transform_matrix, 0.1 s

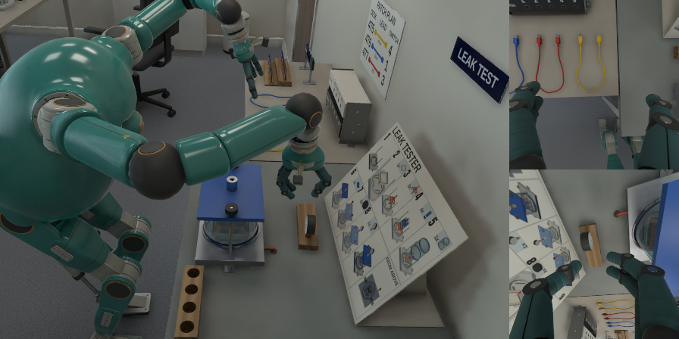R 601 -258 174, 14 19 -97, -97 21 -10, 36, tips 0 -27 145, 12 26 147, -12 26 146. L 502 220 220, 39 -4 -92, -8 -100 0, 126, tips 0 84 140, 12 -83 142, -12 -82 141. Base. Camera 436 -1021 775, 5 81 -58, 100 -2 6
right matrix: -0.187 -0.972 0.141 0.601 -0.958 0.213 0.192 -0.258 -0.217 -0.100 -0.971 0.174; gripper: 0.036; thumb: 0.000 -0.027 0.145; index: 0.012 0.026 0.147; middle: -0.012 0.026 0.146
left matrix: 0.917 -0.080 0.390 0.502 -0.072 -0.997 -0.035 0.220 0.392 0.004 -0.920 0.220; gripper: 0.126; thumb: 0.000 0.084 0.140; index: 0.012 -0.083 0.142; middle: -0.012 -0.082 0.141
base: 0.000 0.000 0.000

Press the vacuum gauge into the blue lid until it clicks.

right matrix: -0.087 -0.995 0.041 0.627 -0.968 0.094 0.235 -0.249 -0.237 -0.020 -0.971 0.144; thumb: 0.000 -0.027 0.146
left matrix: 0.917 -0.081 0.390 0.502 -0.072 -0.997 -0.037 0.220 0.392 0.005 -0.920 0.220; index: 0.012 -0.083 0.141
